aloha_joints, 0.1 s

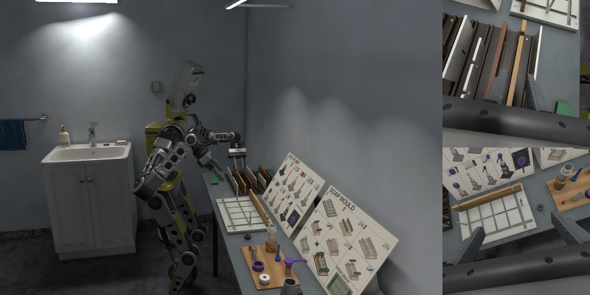R joints -13 58 50 138 -99 97 13, 342 -365 1079, 62 14 -77, 23 -97 0, 110. L joints 8 57 -17 126 -101 67 -32, 365 171 909, 22 -62 -76, -94 -34 0, 30. Torso joints 422. Base. Camera 572 -1724 1620, -16 94 -29, 99 17 0
[0.133, 0.993, -0.303, 2.205, -1.756, 1.177, -0.560, 0.28, -0.222, 1.017, 0.878, 2.417, -1.734, 1.696, 0.227, 1.00, 0.422, 0.000, 0.000, 0.000]

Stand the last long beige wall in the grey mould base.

[0.118, 0.986, -0.313, 2.192, -1.771, 1.162, -0.577, 0.28, -0.222, 1.018, 0.878, 2.417, -1.734, 1.696, 0.227, 1.00, 0.422, 0.000, 0.000, 0.000]
